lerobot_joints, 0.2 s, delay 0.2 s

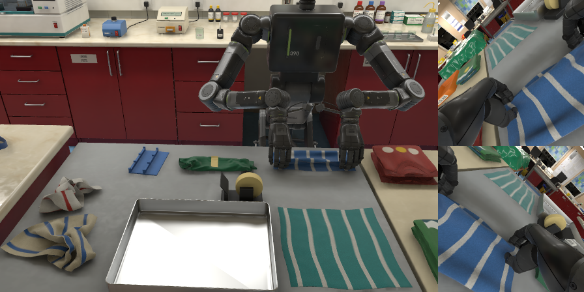R joints 42 29 -52 105 20 -81 49, 507 -109 814, 2 0 -100, 100 8 2, 10, tips 16 38 122, 21 62 124, 4 64 124, -12 61 122, -28 62 110. L joints 50 31 -63 106 23 -80 60, 503 96 814, 2 0 -100, -100 5 -2, 11, tips 16 -37 122, 21 -63 124, 4 -65 124, -13 -62 122, -27 -64 109. Torso joints 278. Base. Camera 1604 -273 1520, -86 -5 -51, -5 100 0
{"right_j1.pos": 42.4, "right_j2.pos": 28.6, "right_j3.pos": -51.9, "right_j4.pos": 105.3, "right_j5.pos": 20.3, "right_j6.pos": -81.2, "right_j7.pos": 49.3, "right_grip.pos": 10, "right_thumb_x.pos": 15.9, "right_thumb_y.pos": 38.2, "right_thumb_z.pos": 121.9, "right_index_x.pos": 21.1, "right_index_y.pos": 61.9, "right_index_z.pos": 124.0, "right_middle_x.pos": 4.1, "right_middle_y.pos": 63.9, "right_middle_z.pos": 124.1, "right_ring_x.pos": -12.3, "right_ring_y.pos": 60.7, "right_ring_z.pos": 121.6, "right_little_x.pos": -27.6, "right_little_y.pos": 62.5, "right_little_z.pos": 109.6, "left_j1.pos": 49.9, "left_j2.pos": 30.8, "left_j3.pos": -63.0, "left_j4.pos": 105.5, "left_j5.pos": 22.7, "left_j6.pos": -80.2, "left_j7.pos": 59.6, "left_grip.pos": 12, "left_thumb_x.pos": 15.7, "left_thumb_y.pos": -37.1, "left_thumb_z.pos": 122.2, "left_index_x.pos": 20.5, "left_index_y.pos": -62.5, "left_index_z.pos": 123.9, "left_middle_x.pos": 3.9, "left_middle_y.pos": -64.6, "left_middle_z.pos": 124.1, "left_ring_x.pos": -12.8, "left_ring_y.pos": -61.7, "left_ring_z.pos": 122.0, "left_little_x.pos": -27.3, "left_little_y.pos": -63.6, "left_little_z.pos": 109.3, "t1.pos": 277.8, "forward.pos": 0.0, "left.pos": 0.0, "turn_left.pos": 0.0}

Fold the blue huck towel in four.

{"right_j1.pos": 42.3, "right_j2.pos": 28.6, "right_j3.pos": -52.1, "right_j4.pos": 104.9, "right_j5.pos": 20.3, "right_j6.pos": -81.1, "right_j7.pos": 49.2, "right_grip.pos": 18, "right_thumb_x.pos": 15.0, "right_thumb_y.pos": 32.7, "right_thumb_z.pos": 123.7, "right_index_x.pos": 21.1, "right_index_y.pos": 64.3, "right_index_z.pos": 125.3, "right_middle_x.pos": 4.1, "right_middle_y.pos": 64.1, "right_middle_z.pos": 124.7, "right_ring_x.pos": -12.3, "right_ring_y.pos": 60.1, "right_ring_z.pos": 121.5, "right_little_x.pos": -27.5, "right_little_y.pos": 62.0, "right_little_z.pos": 109.6, "left_j1.pos": 49.7, "left_j2.pos": 30.8, "left_j3.pos": -63.2, "left_j4.pos": 105.1, "left_j5.pos": 22.8, "left_j6.pos": -80.2, "left_j7.pos": 59.6, "left_grip.pos": 19, "left_thumb_x.pos": 15.6, "left_thumb_y.pos": -31.6, "left_thumb_z.pos": 124.4, "left_index_x.pos": 20.5, "left_index_y.pos": -65.3, "left_index_z.pos": 124.8, "left_middle_x.pos": 3.9, "left_middle_y.pos": -64.0, "left_middle_z.pos": 124.5, "left_ring_x.pos": -12.8, "left_ring_y.pos": -60.7, "left_ring_z.pos": 122.0, "left_little_x.pos": -27.0, "left_little_y.pos": -62.6, "left_little_z.pos": 109.3, "t1.pos": 277.5, "forward.pos": 0.0, "left.pos": 0.1, "turn_left.pos": 0.0}
